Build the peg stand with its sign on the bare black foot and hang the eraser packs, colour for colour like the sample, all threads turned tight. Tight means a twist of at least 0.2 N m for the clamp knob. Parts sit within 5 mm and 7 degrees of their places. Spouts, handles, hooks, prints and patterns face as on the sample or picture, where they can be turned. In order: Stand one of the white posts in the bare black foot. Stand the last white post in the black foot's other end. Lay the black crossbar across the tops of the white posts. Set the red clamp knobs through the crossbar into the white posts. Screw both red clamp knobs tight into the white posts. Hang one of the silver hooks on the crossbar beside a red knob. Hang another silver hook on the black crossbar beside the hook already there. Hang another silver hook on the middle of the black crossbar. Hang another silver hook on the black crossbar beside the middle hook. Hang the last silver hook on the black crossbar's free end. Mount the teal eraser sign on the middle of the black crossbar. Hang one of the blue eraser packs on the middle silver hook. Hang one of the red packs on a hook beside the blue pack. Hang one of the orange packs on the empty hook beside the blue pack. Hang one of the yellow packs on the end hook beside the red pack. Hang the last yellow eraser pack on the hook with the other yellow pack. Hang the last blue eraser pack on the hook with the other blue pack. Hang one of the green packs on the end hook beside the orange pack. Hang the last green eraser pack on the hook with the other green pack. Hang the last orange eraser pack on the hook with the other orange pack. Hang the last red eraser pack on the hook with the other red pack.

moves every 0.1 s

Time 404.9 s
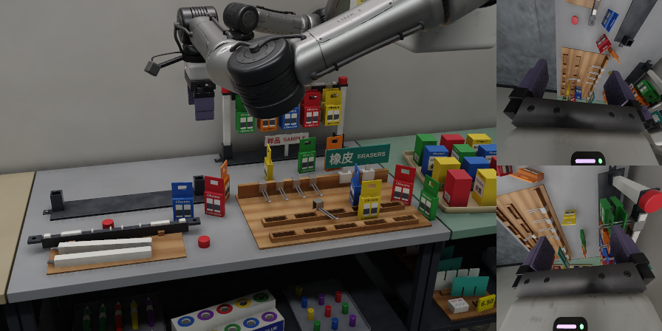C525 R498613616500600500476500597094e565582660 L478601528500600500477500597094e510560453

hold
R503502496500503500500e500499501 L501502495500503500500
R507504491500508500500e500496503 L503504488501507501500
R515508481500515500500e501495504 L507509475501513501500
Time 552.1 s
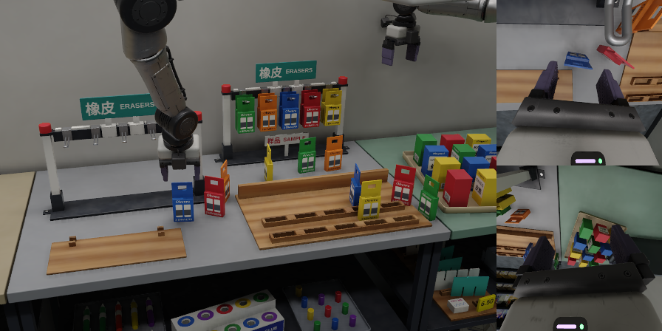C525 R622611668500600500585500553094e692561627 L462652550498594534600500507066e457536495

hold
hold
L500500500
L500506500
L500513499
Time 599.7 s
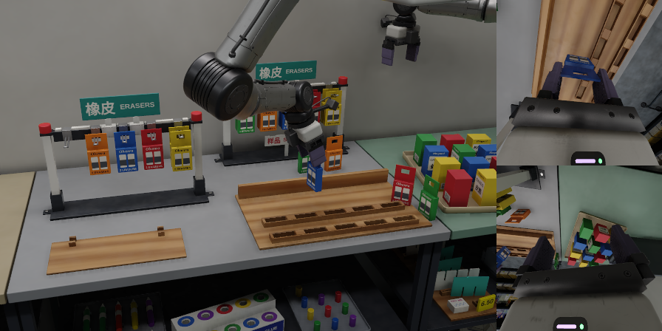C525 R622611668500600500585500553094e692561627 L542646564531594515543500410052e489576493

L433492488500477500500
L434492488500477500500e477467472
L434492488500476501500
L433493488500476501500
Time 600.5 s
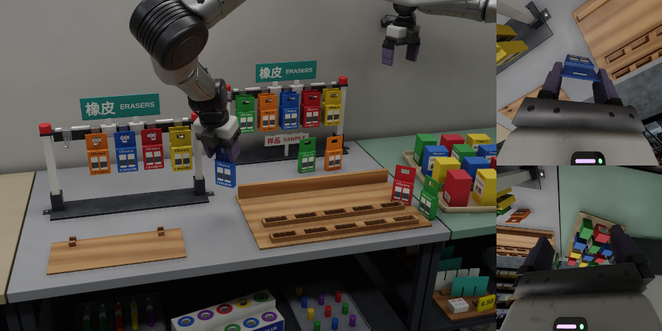C525 R622611668500600500585500553094e692561627 L485639553515594531591499459052e471547475

L432492488500477501500
L432492487500476501500
L433492487500476500500
L433492487500476500500
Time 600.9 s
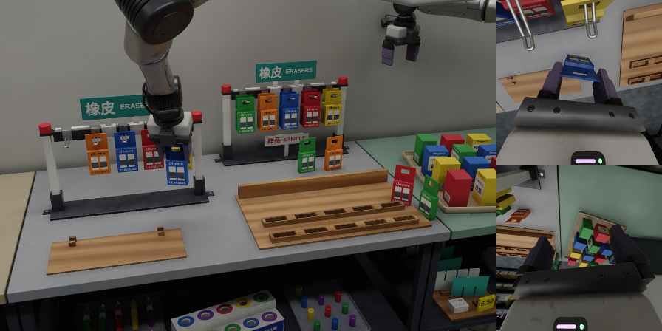C525 R622611668500600500585500553094e692561627 L456636548503594534600500493052e465536474

L434492489500477500500
L439493494500479500500
L448494501500482501500
L466496509500489501500
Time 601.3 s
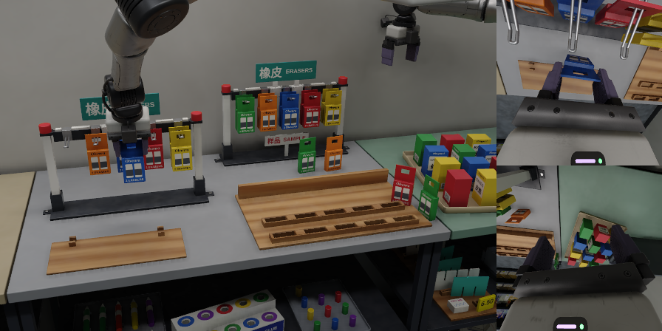C525 R622611668500600500585500553094e692561627 L432633547492594534598500522052e463534476

L484499513499496500500
L495500510499499500500
hold
L500500500
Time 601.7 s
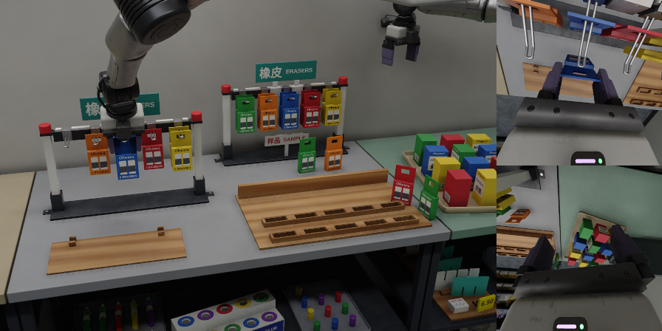C525 R622611668500600500585500553094e692561627 L429632550492594533597500524052e464538479

hold
hold
L499501504
L498503509501500500500
L497504512
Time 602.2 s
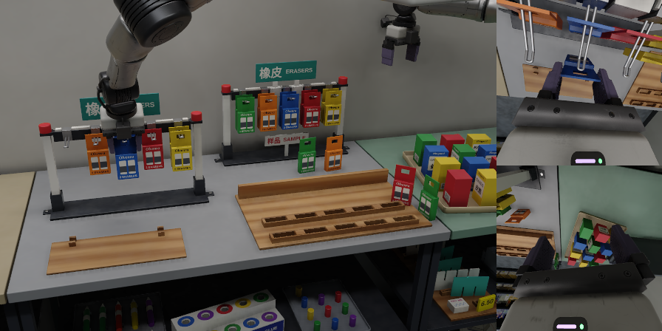C525 R622611668500600500585500553094e692561627 L429633552492594533597500524052e464540480

L497503512
L497502512500500501500
L497503512
L497504512
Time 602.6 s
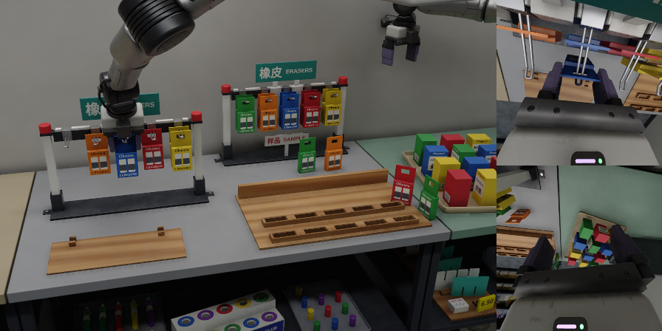C525 R622611668500600500585500553094e692561627 L428634557491594534597500524052e465544483

L498504509
L499502505
hold
hold
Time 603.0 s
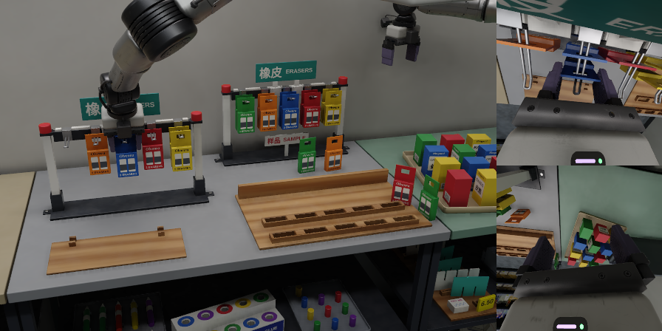C525 R622611668500600500585500553094e692561627 L427636559491594534597500524052e465546485

L500500500500500500510
L500500500500500500505
hold
hold
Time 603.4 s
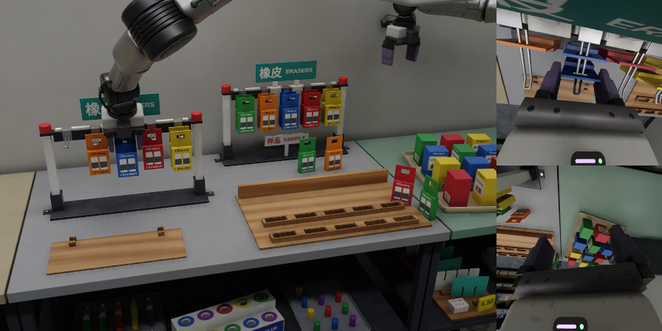C525 R622611668500600500585500553094e692561627 L427636559491594534597500524057e465546485

hold
hold
L500499499
L500492498
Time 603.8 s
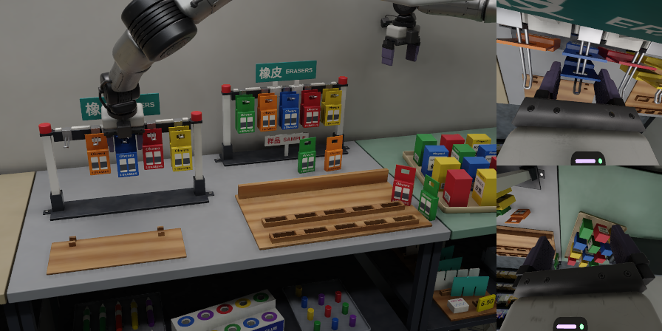C525 R622611668500600500585500553094e692561627 L427635559491594534597500524057e465546485

L500484497
L501476496
L505472496500500500509
L519470500
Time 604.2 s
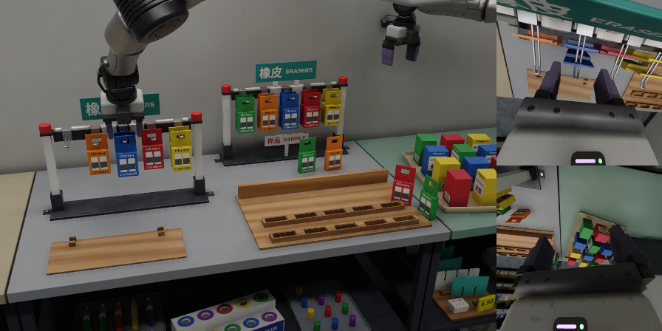C525 R622611668500600500585500553094e692561627 L429625558491594534597501524057e463538481

L535473506
L550483513500499499500
L558494519500498499500
L561502522500498499500
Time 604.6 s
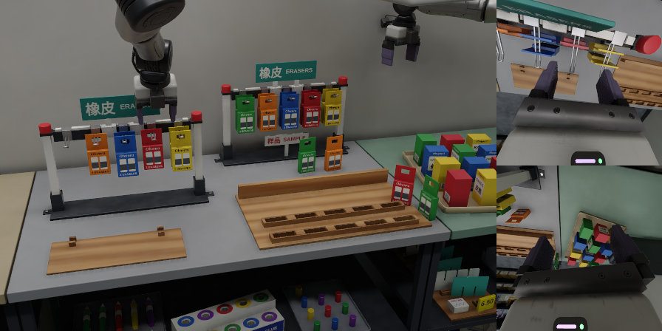C525 R622611668500600500585500553094e692561627 L450619564491594533597500526066e462533478

L561504523500498500500
L560506525500498500500
L560507527
L559508528500498499500
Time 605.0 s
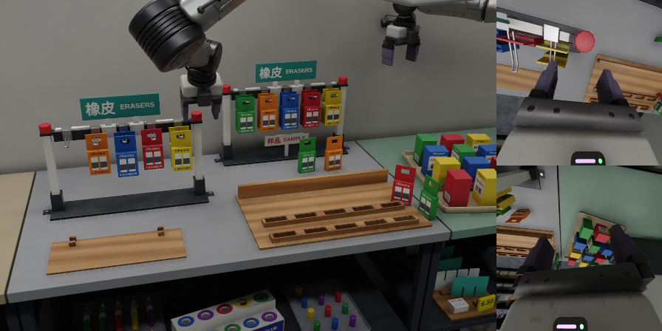C525 R622611668500600500585500553094e692561627 L476621574490594533596500528066e469550481

L557509529
L557510531500498500500
L557511532
L556513532500499500500
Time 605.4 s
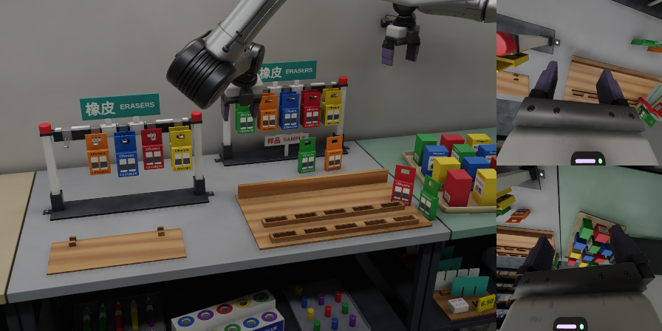C525 R622611668500600500585500553094e692561627 L500625588489594533595500531066e482570492

L554514533500498500500
L553514534
L552515536500498500500
L551516537
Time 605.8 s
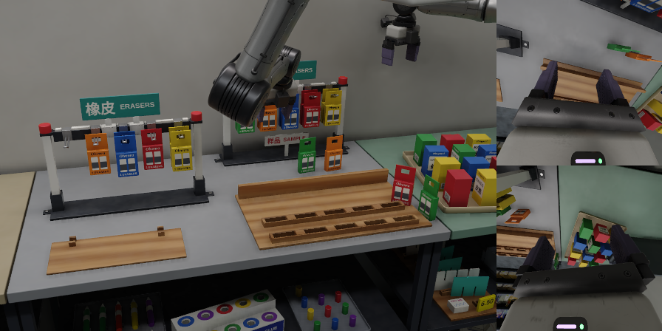C525 R622611668500600500585500553094e692561627 L522632602488594532594501533066e499585508

L551517537500499499500
L550519537500499499500
L546522535500498500500
L538528529
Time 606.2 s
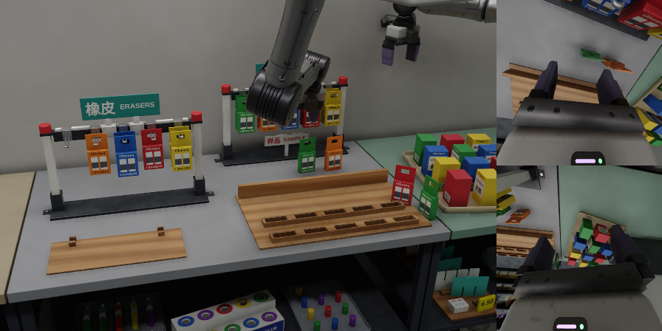C525 R622611669500600500585500553094e692561627 L543641618488594532594500535066e517593525

L527532521
L514529511
L505521503e505500506
L500511500e499499502
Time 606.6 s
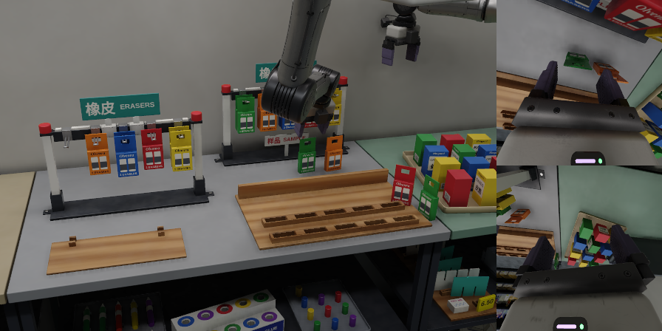C525 R622611668500600500585500553094e692561627 L549651622488594532594500535066e525593532

hold
hold
hold
L500506499
L500513498500499500500
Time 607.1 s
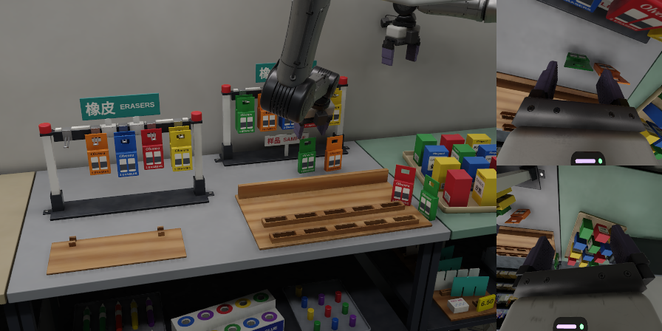C525 R622611668500600500585500553094e692561627 L548653622488594532594500535066e525593533

L500519498
L500520499
L500518500
L501514500500500500483
